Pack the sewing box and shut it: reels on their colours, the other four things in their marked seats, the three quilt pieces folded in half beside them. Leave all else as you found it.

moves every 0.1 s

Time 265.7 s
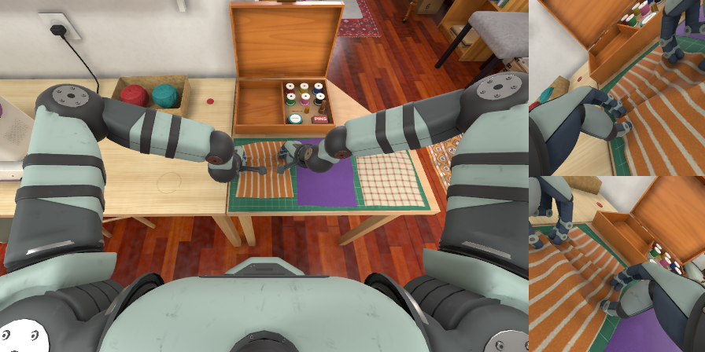C562 R522650344478598499485497599029t512519604i520561606m505560605r492534556e586555307 L487649340515599505515502401015t513476604i520450605m505447605r492466554e432563310 E500562

Rt500499500
hold
Rm500502501
Rt500498500m500503501
R500501498t500502500i500496499m500499500 Lt500496499i500502499m500503499
R500501497t500506500i500493499m500495500 Lt501485495i499507497m500509497r500500499
R500501496t500509500i500490500m500491500 Lt503474490i498513495m499514495r500500498
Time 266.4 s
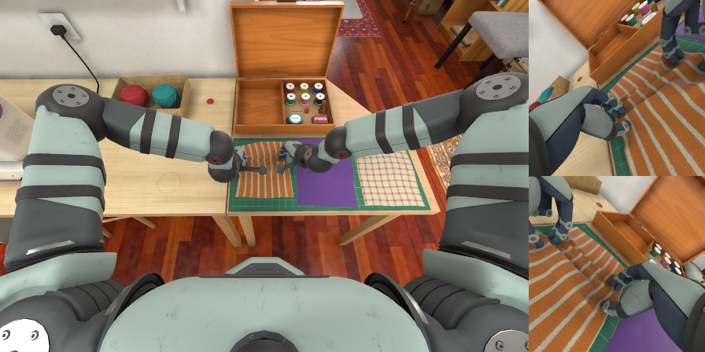C562 R522650344478598500485497599026t513519604i519558605m505559605r492534556e586555307 L487649340515599505515502401008t513472603i519452604m505449604r492466554e432563310 E500562

R501501496t500510500i500492500 Lt503473487i498514494m499515494
R501502495t501514496i500494498m500493497r500500498 Li498512495r500500498
R501502495t503526489i498488495m499486494 Lt503476488i497513495m500511495r500500498
R500501495t504530484i498485494m499484493r500500497 Lt503476487i497514494m500511494r500500498
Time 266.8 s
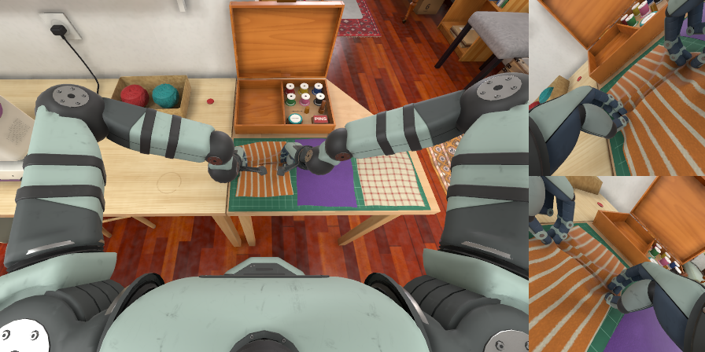C562 R522650342478598500484497599000t514536601i519548603m505549603r492534554e586555307 L487649340516599504515502401000t514466602i518455604m505455603r492466551e432563310 E500562

R500500496t503522488 Lm499512494r500500498
R500500496t503523487r500500498 Lt503477489i500514494m498510495r500500498
R500500496t503524486i497486494m499488494r500500498 Lt503481492i502511496m499509496r500499498
Rt503524487r500500498 Lt502484494i503510497m500507497
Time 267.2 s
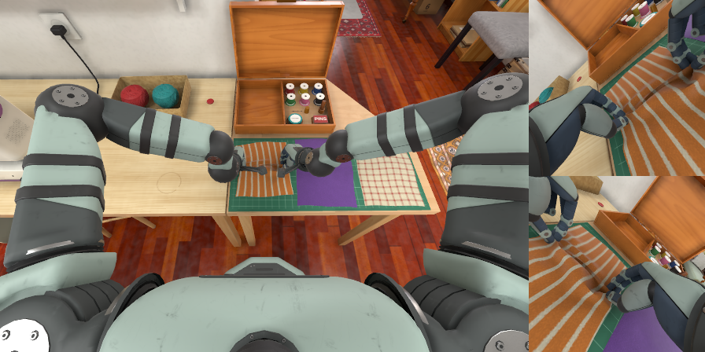C562 R522650341478598500485497599000t514536602i520548604m506548603r492534552e586555307 L487649340516599504515502401000t513467602i515456604m506456604r492466549e432563310 E500562

R500500498t502523488i497486495r500500498 Lt502485495i502509497m498507497r500499499
Rt502522489i498487495m498489495r500500498 Lt500489497i501508498m499505498r500499499
Rt502520490m497489496r500500498 Lt499493498i500506498m500503499
Rt501517492i498489496m497491497r500501498 Lt498495499i500505499m500501500
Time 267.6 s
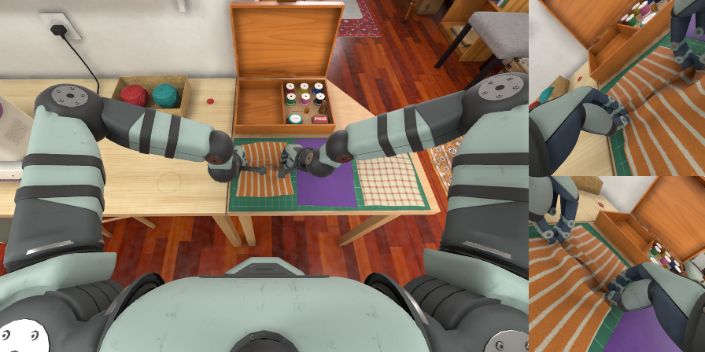C562 R522650341478598500485497599000t514536602i519548605m506547604r492534549e587555307 L487649340516599504515502401000t515467604i520455605m505457604r492464547e432563310 E500562

Rt501514494i499490497m498492497 Lt498497499i499504499
Rt501510497i499493498m500494498r500501499 Lt498498499m500500501r500500501
Rt500507498i500495499m501496499r500501499 Lt498499500i499503499r500501502
Rt500505499i499496499m500497499 Lt498499500m500499500r500501503
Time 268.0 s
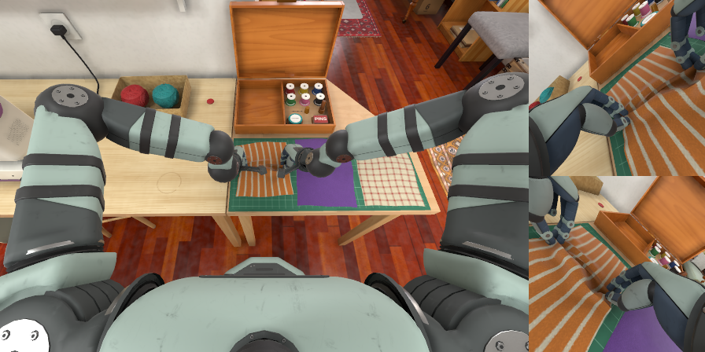C562 R522650341478598500485497599000t514535603i520547605m505547605r492535547e587555307 L487649340516599505515502401000t514469604i520456606m505457605r492465549e432563310 E500562

Rt499503499i500497499m500498499r500501499 Lt498499500i500502499m500499500r500501503
Rt499502499r500500501 Lr500501503
Rt499501500i500498499m500498500 Lt499499500
Rr500499503 Lt499498500r500500502
Rt500508497i499495498m500495498 Lt500491497i499505498m500503499
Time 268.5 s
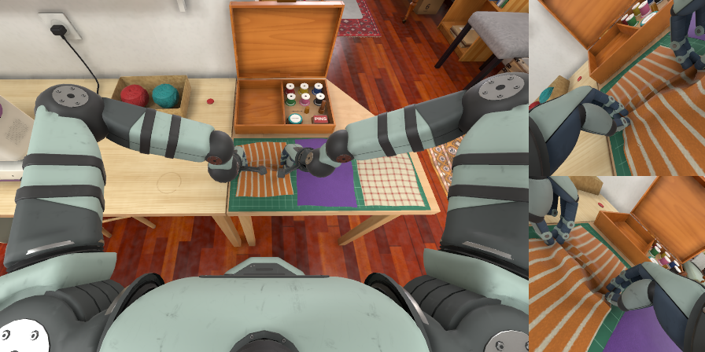C562 R522650341478598500485497599000t513534604i520546605m505547605r492535549e587555307 L487649340516599504515502401000t514469604i520456605m505457604r492466552e432563310 E500562

Rt501516493i498492497m499492496r500500501 Lt501484494i498509497m499506497r500499499
Rt502519491i498490496m499490495r500501499 Lt501479490i497512495m499509495r500500498
Rr500501498
Rt502519491 Lr500500498
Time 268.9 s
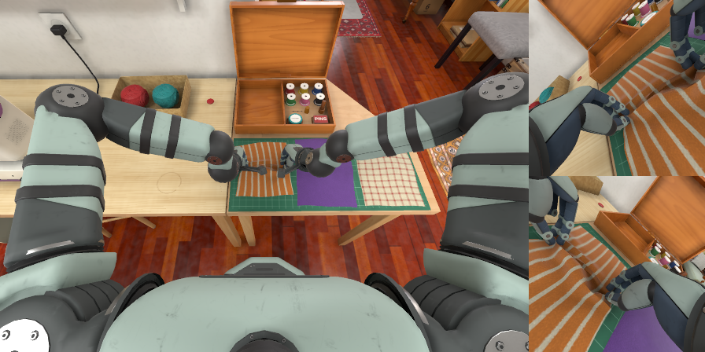C562 R522650341478598500485497599000t513534604i520546605m505547604r492536549e587555307 L487649340516599504515502401000t515468604i523458605m504460603r492466551e432563310 E500562

Rr500500498 Li494509496m500506497r500500498
Lr500500498
Lt501480491i495510496r500499498
Li497512495
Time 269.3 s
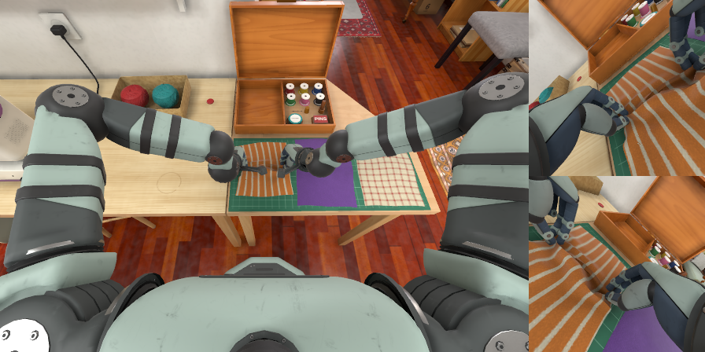C562 R522650341478598500485497599000t514534604i520546605m505547605r492536547e586555307 L488649340516599504515502401000t514467604i520457606m503460602r492465549e432563310 E500562

hold
Lt501480491r499499499
Li495511495
hold
R501500498 L500500499
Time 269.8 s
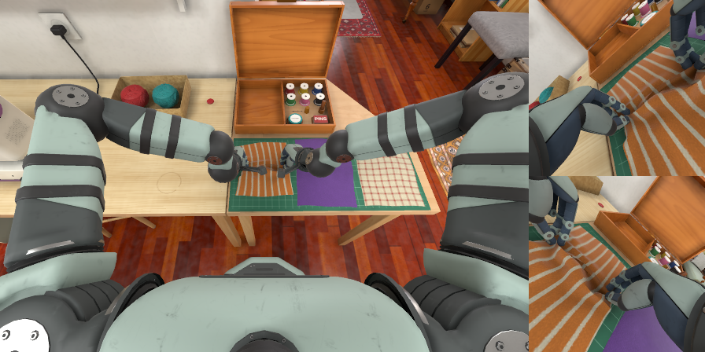C562 R522650341478598500485497599000t514534604i520546605m505547604r492536547e587555307 L487649340516599504515502401000t515467604i523458605m503461602r491464547e432563310 E500562

R501498498 L500498499
R500496499 L500496498
R500494500 L500494498
R499492499t502519491 L500492499
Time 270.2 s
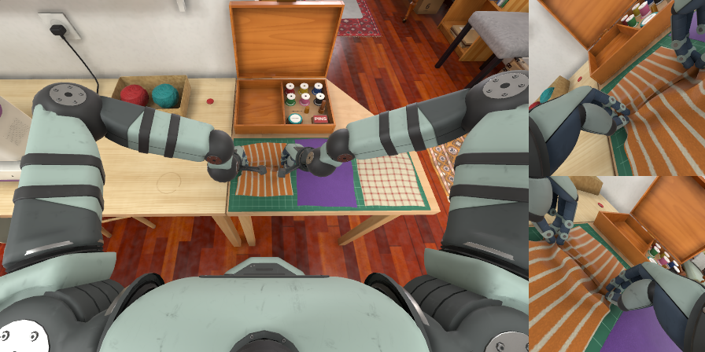C562 R522649340478598499484497599000t513535603i520545605m505546604r492536547e587554306 L487648339515599504515502401000t514466603i523458605m503461602r491464547e431562309 E500562

R499490499t502519491 L500490499
R500491499 L500490499
R500492500 L500491500
R500495499 L500494500
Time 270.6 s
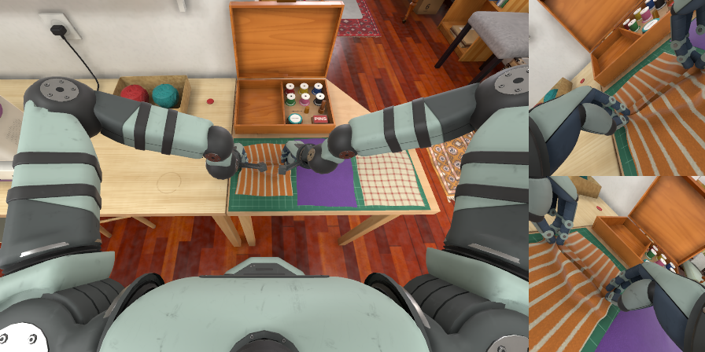C562 R522645340478598499484497599000t513534604i520545605m505545604r492536547e587551305 L487644339515599504515502401000t514466603i523458605m503461602r491464547e431559309 E500562

R500497500
hold
hold
Ri497491496
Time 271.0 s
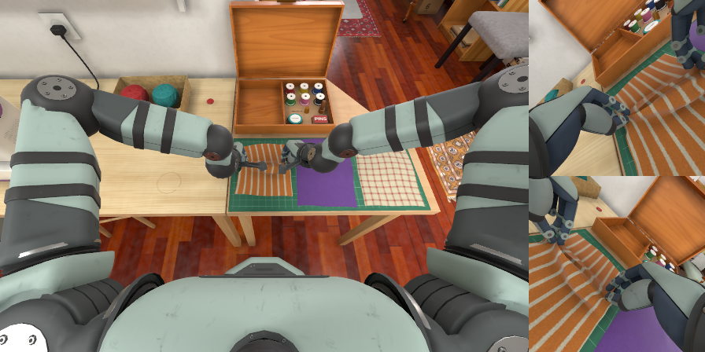C562 R522644340478598499485497599000t513534604i520545605m505545604r492536547e587550305 L487643339515599504515502401000t514466603i523458605m503461602r491464547e431559309 E500562

hold
L500499499t501482492i494509496
R500494499t503518493i499492497m500493497e502499499 L500494499t501483493m501504498
R500487499t503517493e503494497 L500487499t501484493i495509496
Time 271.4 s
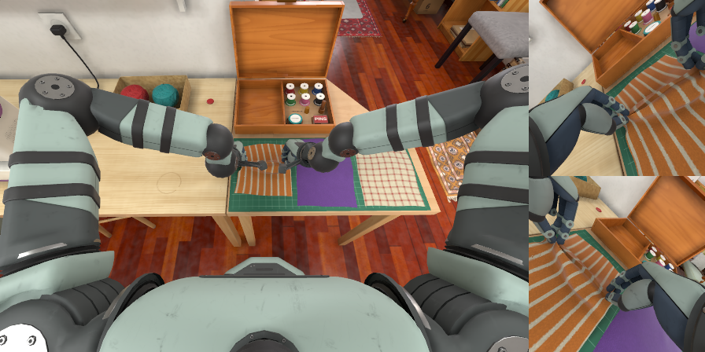C562 R522643340478598499485497599000t513534604i520545605m505545604r492536547e587550304 L488642339516599504515502401000t514465603i521457605m503460603r491464547e431558308 E500562

R500479499e502487495 L499479499
R500473498e502482492 L499474499t501485494m501504498
R500469498500500499500e503480490 L499470499500499501500t501486494i495509496
R500468498t502516493e504479489 L500468499
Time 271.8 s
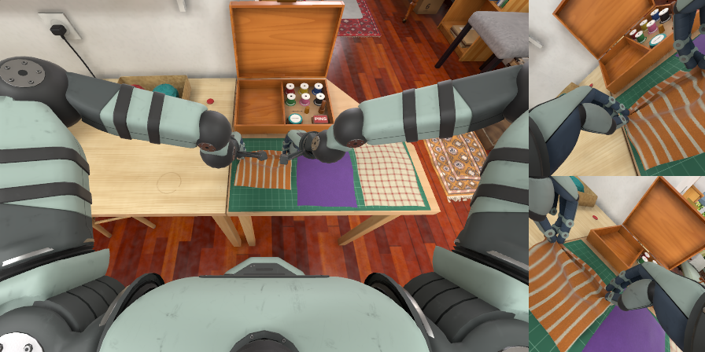C562 R522631340479598500484497599000t513534604i520545605m506545604r492536547e589543301 L487630339515599504516502401000t514465603i521457606m504460603r491464547e431551307 E500562

R500467499 L500467499e500470490
R500467499i498493497 L499468499e498470488
R501468498 L499468499e497474487
R501468498 L499468499e498473485
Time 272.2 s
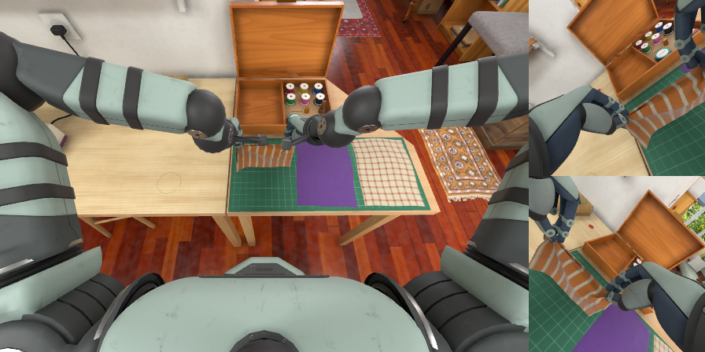C562 R522617340478598500484497599000t513534604i520545605m506545604r492536547e590534296 L487616339515599504516502401000t514465603i520457606m504460603r491464547e430538302 E500562

R501471499m499494497 L499471499e498476486
R500475499 L499475499
R500481499t502516494 L499480500
R500486499 L499486500
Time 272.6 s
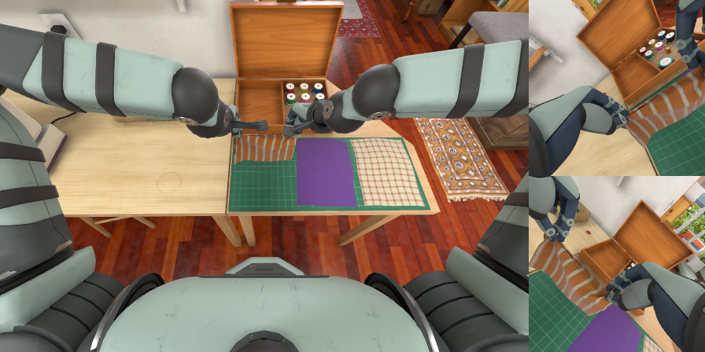C562 R522608340479598499484497599000t513534604i520545605m506545604r492536547e591528291 L487607339515599504516502401000t514465603i520457606m504460603r491464547e429530297 E500562

R500492499 L499492500
Ri498492497m499493497
hold
hold
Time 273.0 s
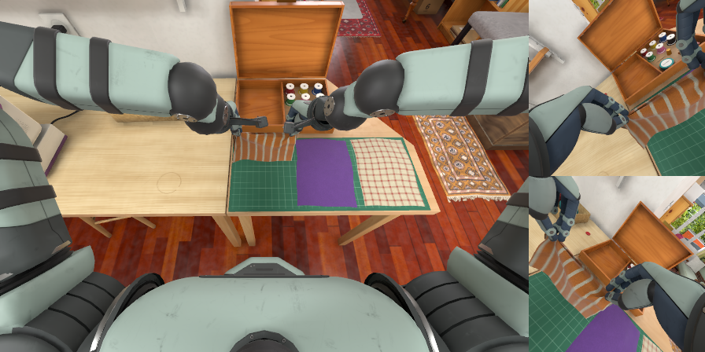C562 R522606340479598499485497599000t513534604i520545605m505545605r492536547e591527290 L487605339515599504516502401000t514465603i520457606m504460603r491464547e429529296 E500562

hold
hold
hold
hold
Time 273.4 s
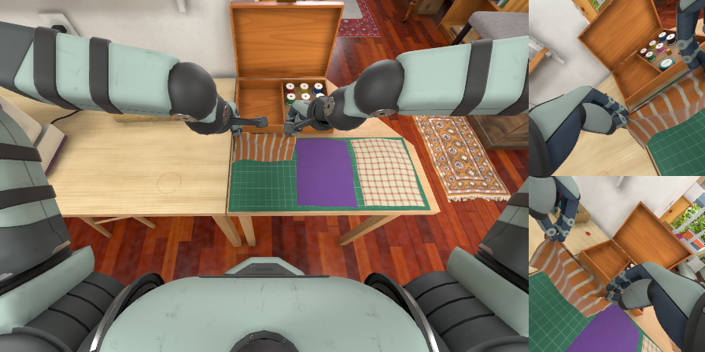C562 R522606340479598499485497599000t513534604i520545605m505545605r492536547e591527290 L487605339515599504516502401000t514465603i520457606m504460603r491464547e429529296 E500562

hold
hold
hold
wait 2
B500499501
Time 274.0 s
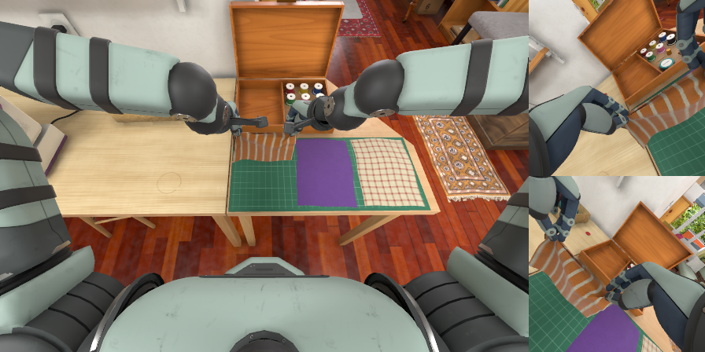C562 R522606340479598499484497599000t513534604i520545605m505545605r492536547e591527290 L487605339515599504516502401000t514465603i520457606m504460603r491464547e429529296 E500562

B501495508
B504486521
R502500500 B507476536
B510467549
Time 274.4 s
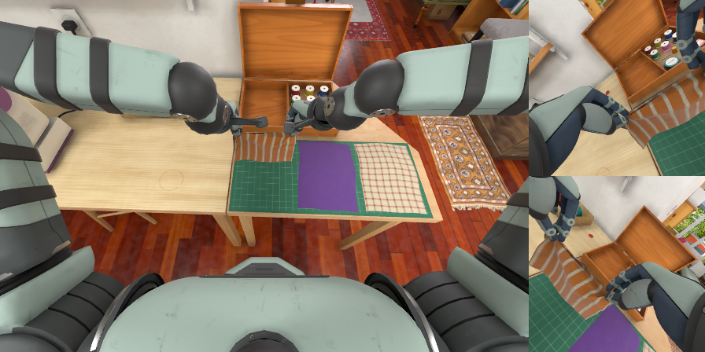C562 R523606340479598500484497599000t513534604i520545605m505545605r492536547e593527290 L487605340515599504516502401000t514465603i520457606m504460603r491464547e430529296 E500562

B512461559
Rt502516493 B514455567
B516452571
B516452572
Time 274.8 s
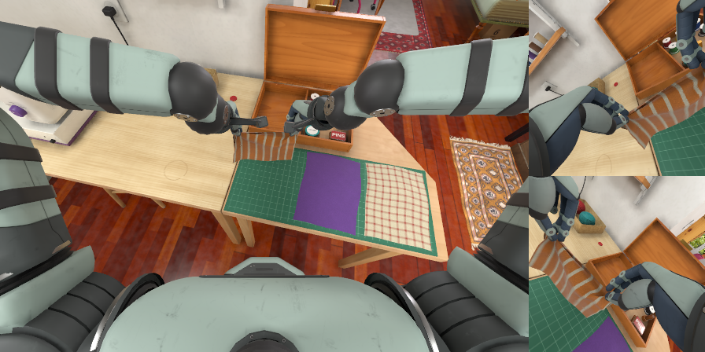C562 R522606340479598499484497599000t513534604i520545605m505545605r492536547e592527293 L487605340515599504516502401000t514465603i520456606m504460603r491464547e430529295 E500562

B515454570
B514458565
B512463556
B509471544
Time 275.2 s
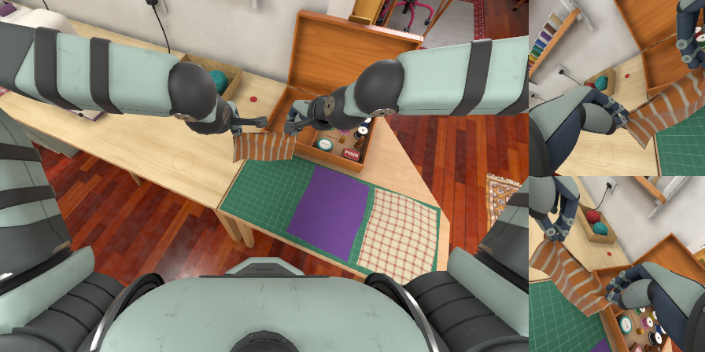C562 R522607340478598499484497599000t513534604i520545605m505545605r492536547e591527290 L487605340515599504516502401000t515465603i520456606m504460603r491464547e428529296 E500562

B506480531
B503490516
hold
hold
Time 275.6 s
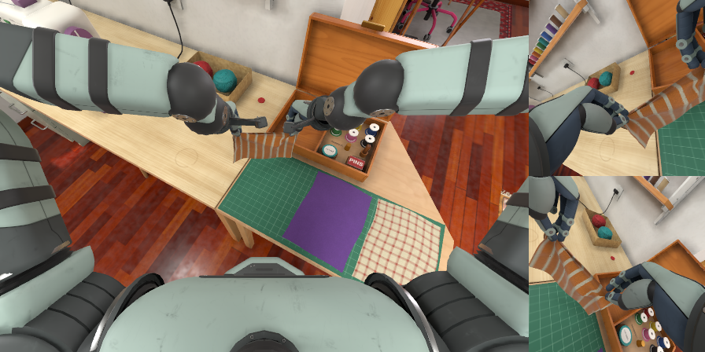C562 R522606340478598499485497599000t513534604i520545605m505545605r492536547e591527290 L487605339515599504516502401000t515465603i520456606m504460603r491464547e428529295 E500562

hold
hold
hold
hold
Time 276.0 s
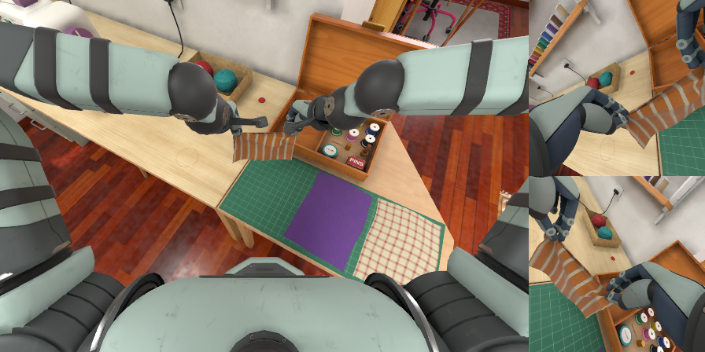C562 R522606340479598499484497599000t513534604i520545605m505545605r492536547e591527290 L487605339515599504516502401000t515465603i520456606m504460603r491464547e429529296 E500562

hold
hold
hold
R500499499 L500499499
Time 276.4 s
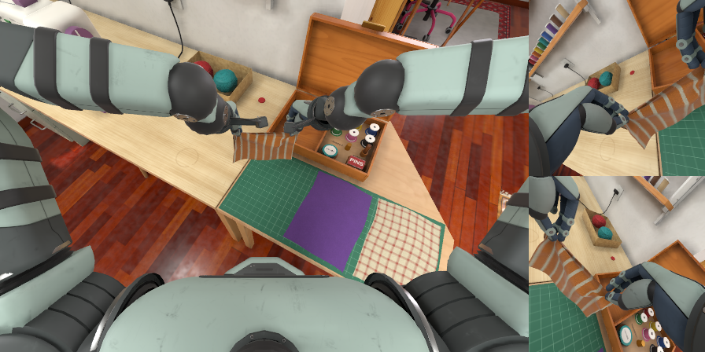C562 R522606340479598499484497599000t513534604i520545605m505545605r492536547e591527290 L487605339515599504516502401000t515465603i520456606m504460603r491464547e429529296 E500562

hold
R500500500
R502500504501498500500 L502500501500499500500
R505499509501496499500 L504500503501498499500
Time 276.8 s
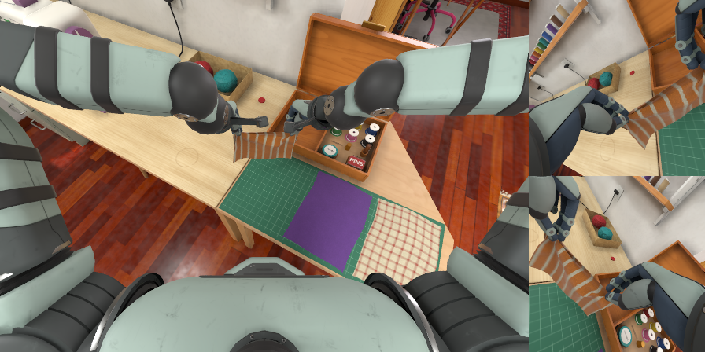C562 R523606341479598500483497599000t513534604i520545605m505545605r492536547e592528290 L488605340515599504516502401000t515465603i520456606m504460603r491464547e430529296 E500562

R507499515502495499500 L507500505501497499500
R508500519503494499500 L509500507501496498500
R509500522503492499500 L511500509502495498500
R510499524503492499500 L512499510502494498500
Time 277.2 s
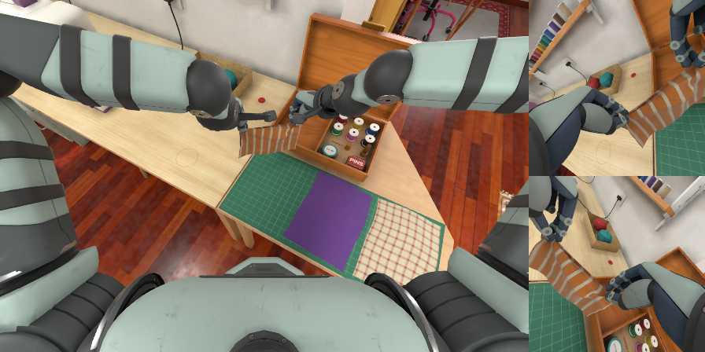C562 R526606349480598501474494596000t513534604i520545605m505545605r492536547e595531291 L491605343517598507522503403000t515465603i520456606m504460603r491464547e435530298 E500562

R510499525504492499500 L513499509502494498500e519497503
R509499525504491499500 L513500509502495497500e521495501
R508498525504491499500 L513499510502495497500
R508499524504492498500 L513499510502494498500
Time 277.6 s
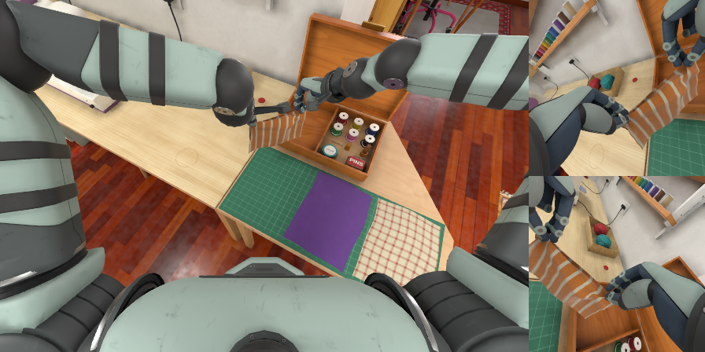C562 R530607361482598503462490592000t513534604i520545605m505545605r492536547e597535292 L497606348520597511530505405000t515465603i520456606m504460603r491464547e443528299 E500562

R508499524504492498500 L513500510502494498500
R507499524503492499500 L513499510502495498500
R507498524503492499500 L514499510502495497500
R507499524504492499500 L515500510502494497500
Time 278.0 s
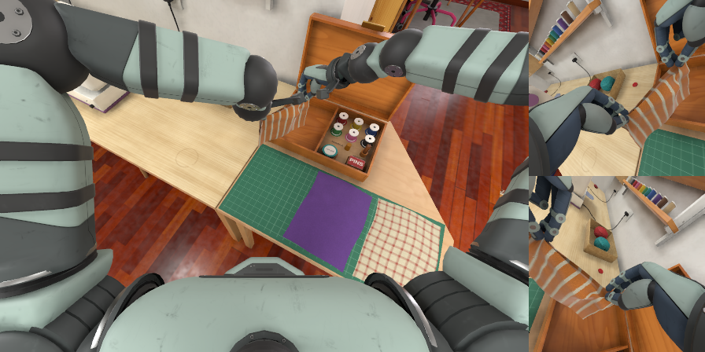C562 R534607371483598506451487586000t513534604i520545605m505545605r492536547e595538295 L503605353522596515538506408000t515465603i520456606m504460603r491464547e451530300 E500562

R506499524504491499500 L515500511502494498500
R506499523504491499500 L515499511502495498500
R506498523504492498500 L515499511502495498500
R505499522504492498500 L515500511502495498500
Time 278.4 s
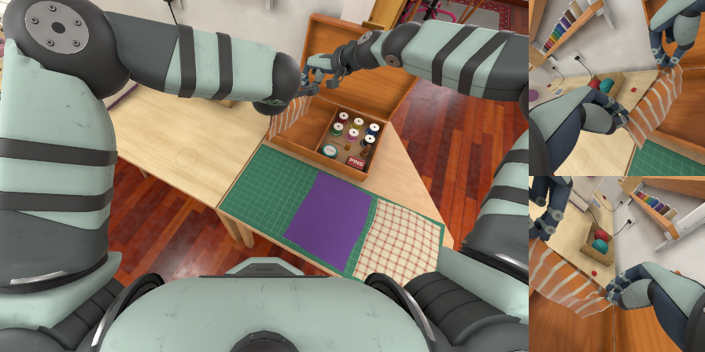C562 R536607381484598509441483579000t513534604i520545605m505545605r492536547e591541299 L510606358524595519545507411000t515465603i520456606m504460603r491464547e460532301 E500562

R505499522503492499500 L516499511502495497500
R505499522503492499500 L516499511502495497500
R504499522504492499500 L516499511502494498500
R504499520504493499500 L515499511502495498500
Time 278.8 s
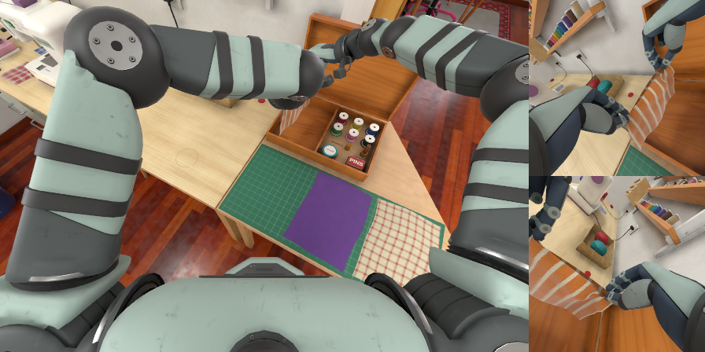C562 R539606391485598511431481570000t513534604i520545605m505545605r492536547e585547304 L517606364525594523552507415000t515465603i520456606m504460603r491464547e470536301 E500562

R503499516503494499500 L512499509502496498500
R502499513502495499500 L509500507501497498500
R501499509502496499500 L507499505501497499500
R501499505502497499500 L504499503
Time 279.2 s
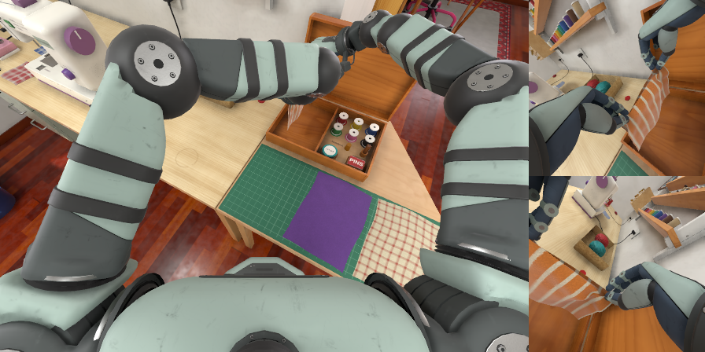C562 R540606399485598514425480563000t513534604i520545605m505546605r492536547e579552308 L523606368526593527558507419000t515465603i520456606m504460603r491464547e476539301 E500562

R500499502 L502499500
hold
hold
R499499498
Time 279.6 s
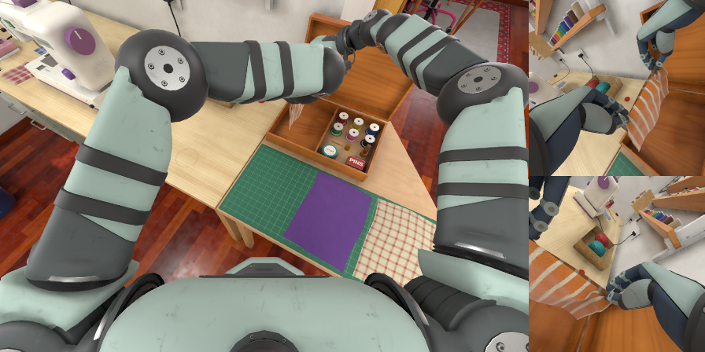C562 R540606400485598514424479561000t513534604i520545605m505546605r492536547e578553308 L524606369526593527558507419000t515465603i520456606m504460603r491464547e477540301 E500562

hold
hold
R499502499 L498502499
R498505500 L497505500
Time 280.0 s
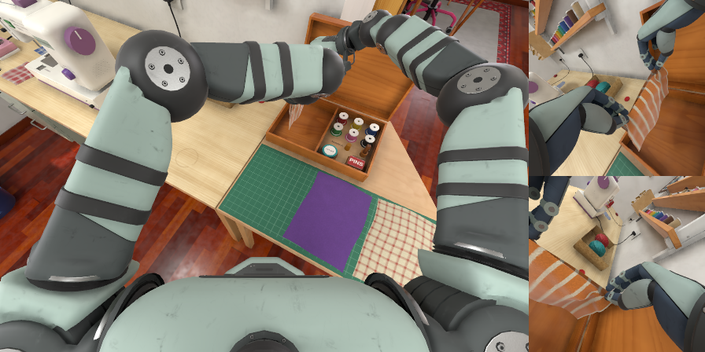C562 R540607400485598514424479561000t513534604i520545605m505546605r492536547e578553309 L523606369526593527558507419000t515465603i520456606m504460603r491464547e477540301 E500562

R496509501 L496509500
R495512501 L495513501
R495513502 L495514501500500499500
R495514502 L494514501
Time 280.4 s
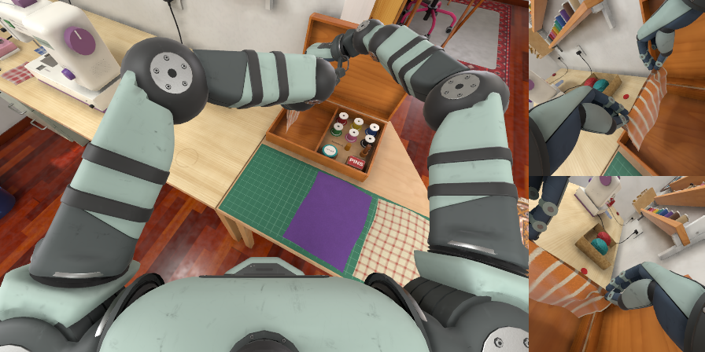C562 R539613401485598514424479561000t514534604i520545605m505546605r492536547e576557310 L522612370526593527558507419000t515465603i520456606m504460603r491464547e477542302 E500562

R493513502 L492513503
R491511503 L490512504
R489509505 L489510504
R489509505 L488509504
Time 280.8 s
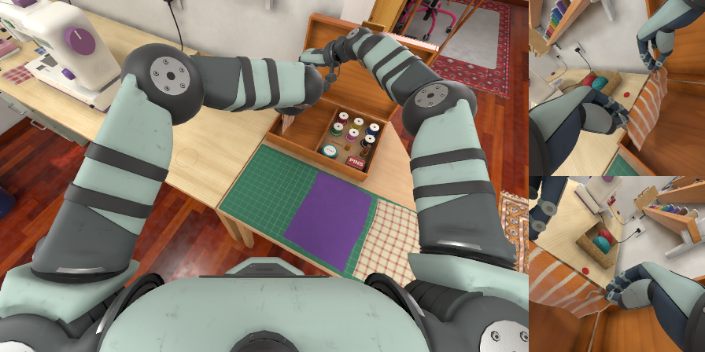C562 R536617403485598514424479561000t514534604i520545605m505546605r492536547e572562312 L519617372526592527559507419000t515465603i520456606m504460603r491464547e474545304 E500562

R491509503 L490509504
R493508501 L492509502
R496506499 L496507500
R499505498 L498505498
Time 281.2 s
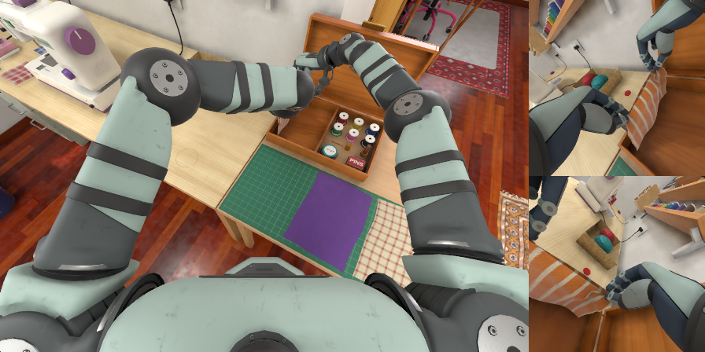C562 R533622405485598514424479561000t514534604i520545605m505546605r492536547e567568313 L516621374527592527559507419000t515465603i520456606m504460603r491464547e473547305 E500562

L499503498
hold
hold
hold
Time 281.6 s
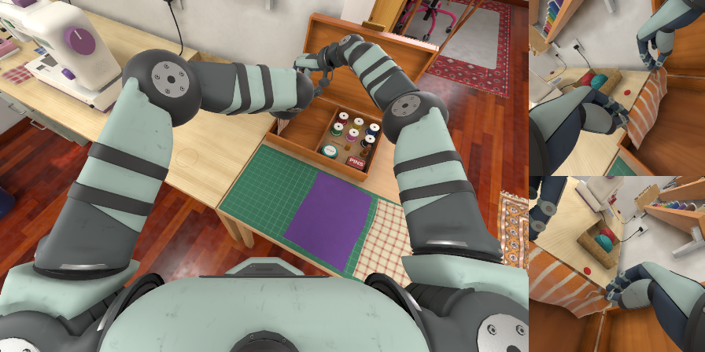C562 R533622405485598514424479561000t514534604i520545605m505546605r492536547e567568313 L516621374527592527559507419000t515465603i520456606m504460603r491464547e473548306 E500562

hold
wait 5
R503501496 L501501497
R506503494 L504503495
R509505493 L508505493
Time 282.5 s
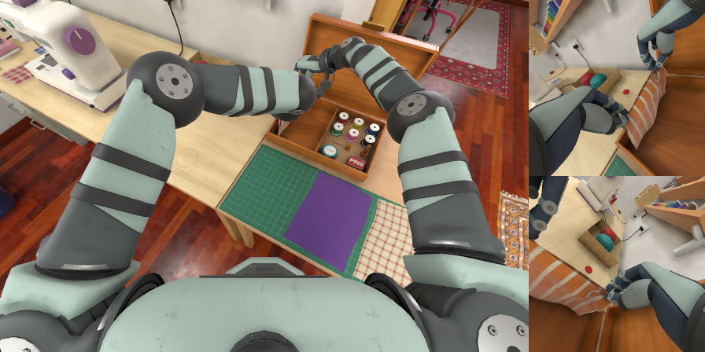C562 R534623404485598514424479561000t514534604i520545605m505546605r492536547e569568313 L517622373527592527559507419000t515465603i520456606m504460603r491464547e474548305 E500562

R512506492 L511507492
R513507491 L512509492
R514508491 L512510491
R514509491 L512510491
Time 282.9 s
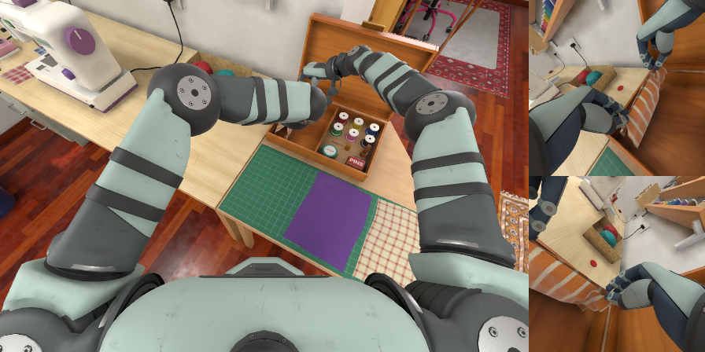C562 R540628401485598514424479561000t514534604i520545605m505546605r492536547e575567311 L523627370527592527558507419000t515465603i520456606m504460603r491464547e478551305 E500562

R513510491 L512510491
R512510491 L512510491
R513510491 L511510491
R513510492 L511511491e509516499
